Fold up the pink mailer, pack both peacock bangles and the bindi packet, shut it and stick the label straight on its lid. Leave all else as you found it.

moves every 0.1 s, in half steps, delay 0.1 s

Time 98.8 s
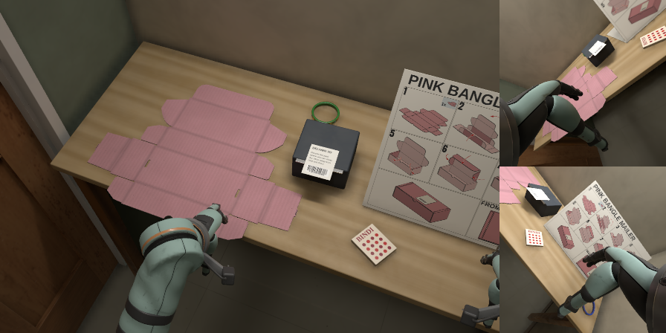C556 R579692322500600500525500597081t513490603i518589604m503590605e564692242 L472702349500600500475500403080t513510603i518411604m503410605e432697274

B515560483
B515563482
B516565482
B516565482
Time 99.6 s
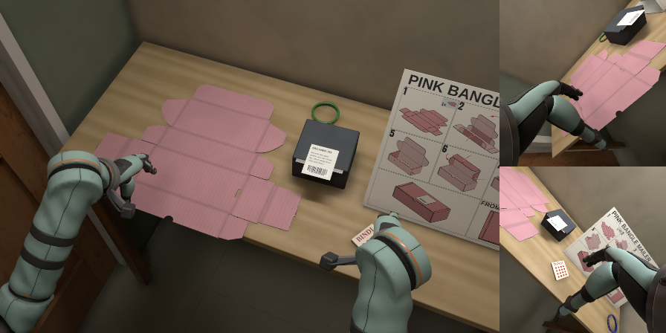C556 R541691338500600500535500594081t513490603i518589604m503590605e521692258 L437702375500600500465500406080t513510603i518411604m503410605e393697303

B510543488
B508535490
B506526492
B504517495
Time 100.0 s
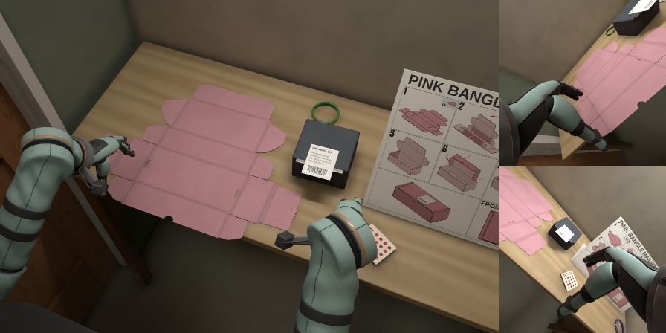C556 R527691344500600500538500592081t513490603i518589604m503590605e502692267 L425702386500600500462500408080t513510603i518411604m503410605e376697317

B502508498
hold
hold
hold
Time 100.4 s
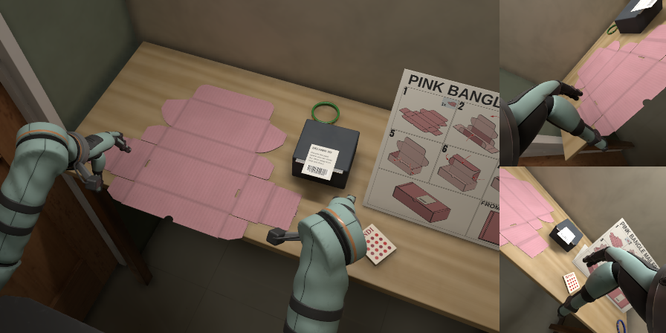C556 R527692345500600500539500592081t513490603i518589604m503590605e501692268 L424702387500600500461500408080t513510603i518411604m503410605e375697318

hold
hold
R468486525508500496500t500504501i500496501m500496500 L484472524510500495500t500496501i500504501m500504500e471498537
R442476548513500494500t500510501i500490501m500490500 L474444546518500491500t500490501i500510501m500510500e437492574
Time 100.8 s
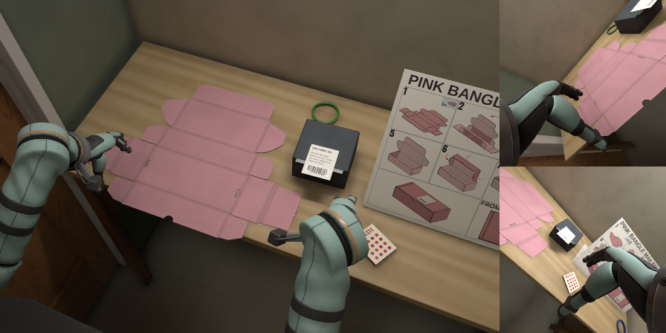C556 R526691345500600501539499592081t513490603i518589604m503589605e501692268 L424701387500600501461501408080t513510603i518411604m503411605e375697318

R432472557515500492500t500511501i500488501m500488500 L469436555520500490500t500489501i500512501m500512500e426482587
R432474557517500493500t500511500i500490500m500488500 L466436556520500490500t500489500i500510500m500512500e424474582
R433474556517500493500t500508501i500496500m500498500 L467436554520500490500t500492501i500504501m500502500e440474564
R433474554515500492500t500501500i500500499m500499500 L473440548520500492500t500499500i500500499m500501500e463478542
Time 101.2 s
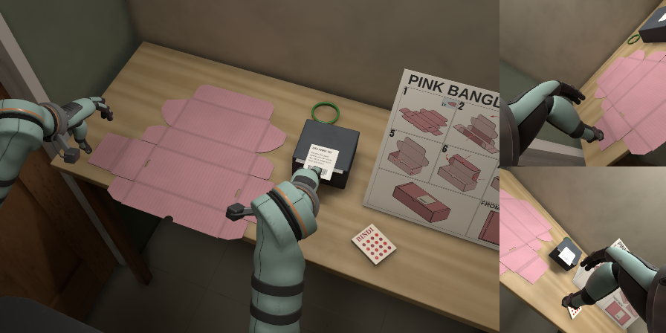C556 R510686361506599514539485591059t513504605i518575606m503576605e493693277 L417686402508598518462520410059t513496605i518425606m504424605e357692338

R435474554517498493500t500503500i500499500m500499500 L485462527512500496500t500497500i500501500m500501500
R441476550516498495500t501514499i500491500m500494500e497490528 Lt500485499i500509500m500506500
R465484528t500500499i500498500m500498500e506492519 Lt500500499i500502500m500502500
R489492509t500504500i500496500m500497500 Lt500495500i500505500m500503500
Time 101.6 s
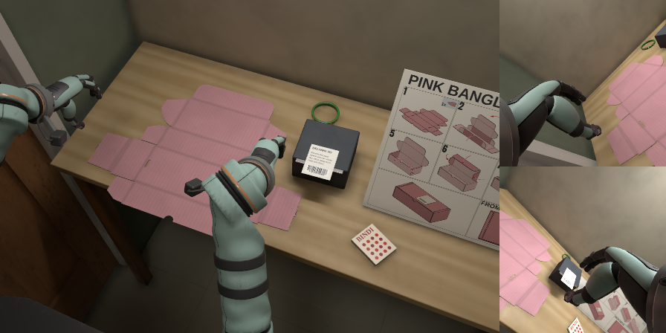C556 R498681371510597523537475589049t513511605i518571605m503573605e491692283 L415681406510597523463526411048t513489605i518429606m504427605e355691341

Rt499493500i500503500m500501500 Lt500507500i500497500m500499500
Li500497500
R499498496t500496500i500503500m500501500 Lm500499500
hold
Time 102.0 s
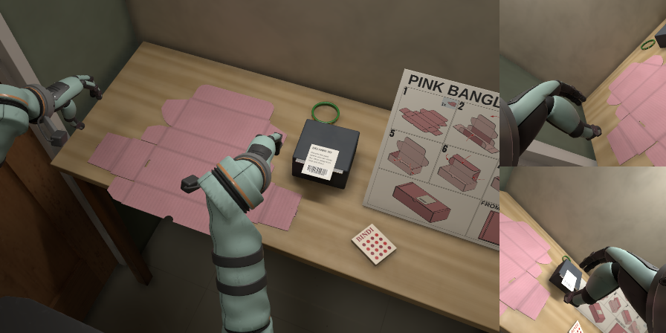C556 R498681371510597524537474589055t513506605i518572605m503574605e491692284 L415681406510597524463526411054t513494605i518427606m504426605e355691341

L499496497
hold
L499496497
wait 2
R501502498e494504500 L499502497e503506497
R500514500e480520504 L498514499e514522490
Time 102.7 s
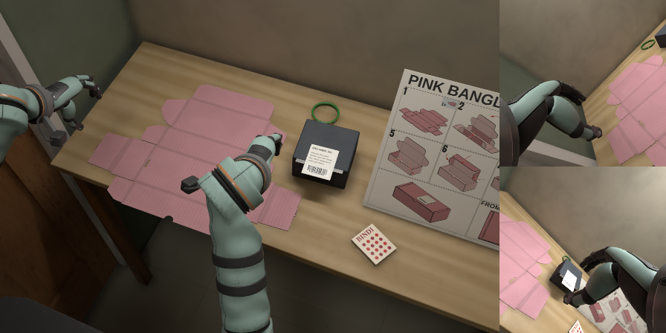C556 R498681371510597524537474589056t513505605i518573605m503574605e490692284 L415681406510597524463526411056t513495605i518426606m504426605e355691341

R498528499e470540509 L498528499e526542486
R498540499e467552510 L500540500e531554483
R500550500e468556506 L502550501500500500500e527558482
R501548498e472552508 L501546498e524554485
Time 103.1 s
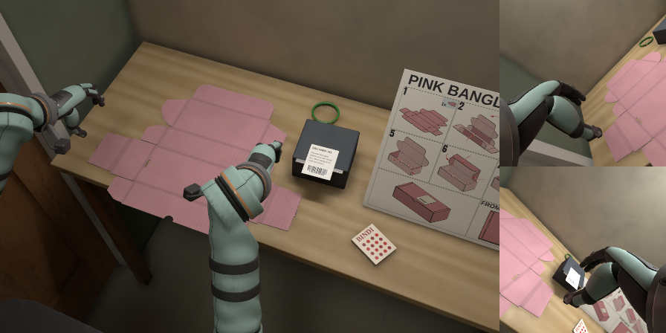C556 R498688371510597523537475589056t513505605i518573605m503574605e485699284 L415688406510597523463525411056t513495605i518426606m504426605e359699338

R499538497e477548511 L499538496e524550491
R499536497e477546513 L499536497e524550491
R501536498e478546514 L499536497e525548494
R499534497e478546516 L499536497e525548494
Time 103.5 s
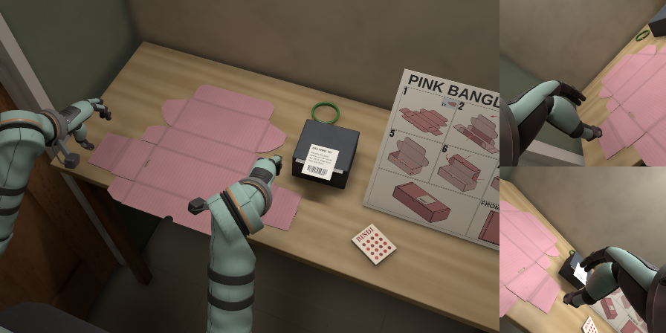C556 R498699371510597523537475589056t513505605i518574605m503574605e479711286 L415699406510597523463525411056t513495605i518426606m504426605e365711335

R499536497e473546516 L501536498e530548493
R499536497e469546517 L501534498e535548491
R499528497e466542525 L499528497e541546491
R499514497e464534532 L499514497e551538494
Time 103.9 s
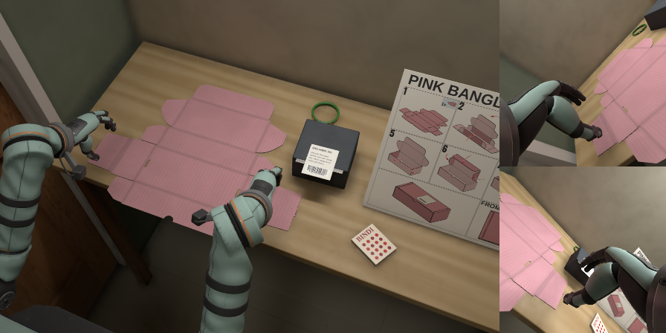C556 R498709371510597523537475589056t513505605i518574605m503574605e471724290 L415709406510597523463525411056t513495605i518426606m504426605e374724332

R499500497e468514525 L499500497e540516492
Re484500509 Le516502495
hold
hold
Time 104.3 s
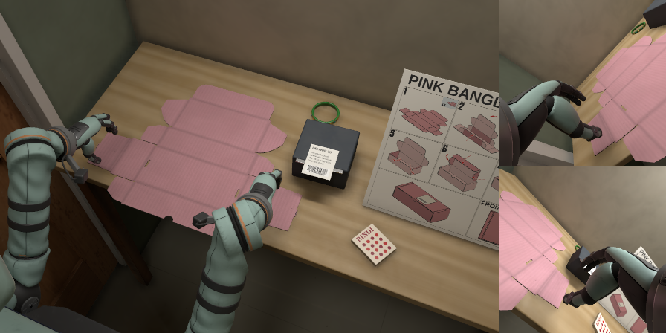C556 R498709371510597524537474589056t513505605i518574605m503574605e467726294 L415709406510597523463525411056t513495605i518426606m504426605e379726331

hold
R504514537t500503500i500497500m500497500e548500501 L504514537t500497500i500502500m500503500e459498539
R507528574500498500500t500508500i500491500m500491500e592494508 L507526574502498501500t500491500i500507500m500509500e421490577
R507532585t500511500i500488500m500488500e603484514 L507532587t500488500i500511500m500512500e412478586
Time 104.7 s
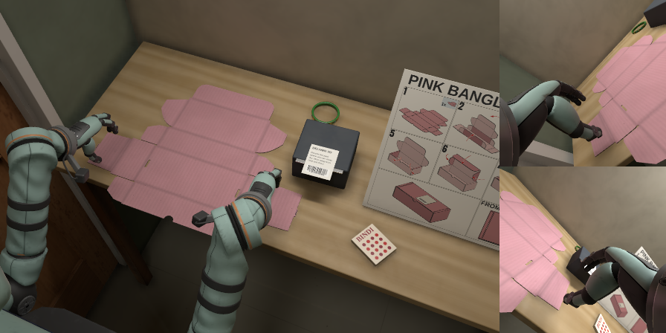C556 R498711374510597524537474589055t513506605i518573605m503573605e471726294 L415711409510597523463525411055t513494605i518427606m504427605e376726334

R508534583502498501500t500511500i500488500m500488500e602474517 L505534586501498498500t500489500i500511500m500512500e431472574
R512538578t500510500i500489500m500489500e593466519 L507538580t500490500i500512500m500511500e463472555
R516544571t500509500i500494500m500495500e562468523 L513542574t500492500i500506500m500505500
R521552564t500504500i500496500m500496500e534474524 L518550567t500497500i500506500m500504500
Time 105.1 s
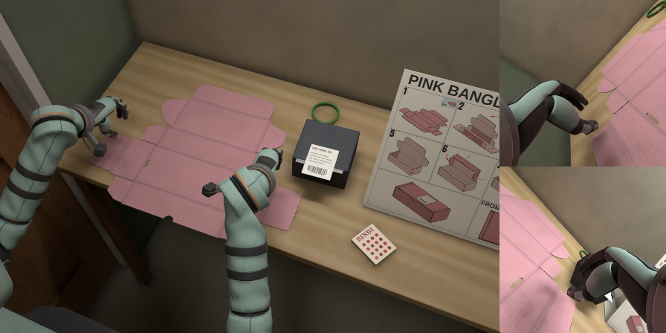C556 R500719394510597523536475590029t513518605i518559606m503559606e492720299 L417719428509597523464525410029t513482605i518440606m504441605e362721350

R521554556t500500499m500499500 L519554557m500501500
R514532532t500505498i500495499m500497499 L512534534t500495498i500506498m500503499
R506508508t500502500i500499500m500499500 Lt500498500i500501500m500501500
Rt500504499i500497499m500498499 L499498497i500499500
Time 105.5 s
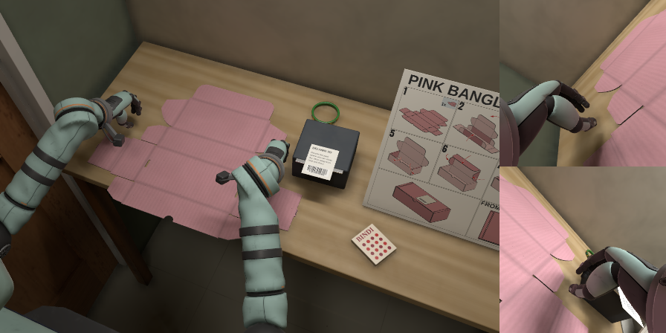C556 R504730406510597523536475590018t513524604i518553605m504555605e497716303 L421730441509597524464525410017t513476604i518447605m504445605e362717356

Rt500507498i500495498m500497499
Rt500499500i500502500m500500501
Rt500497501m500501501
L502498501
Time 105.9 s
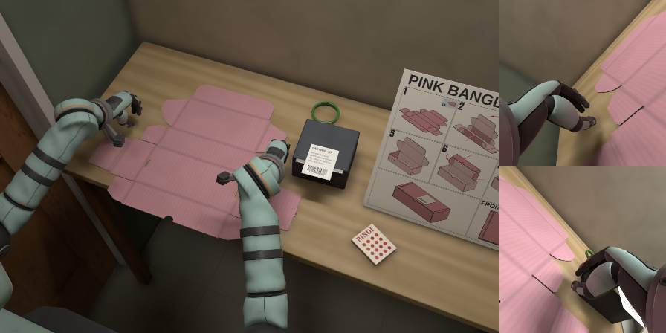C556 R504730405510597524536474590013t513527603i518552604m504554605e497716303 L421730440510597524464526410018t513476605i518445605m504445605e362717356

hold
hold
hold
R501510498 L501510498
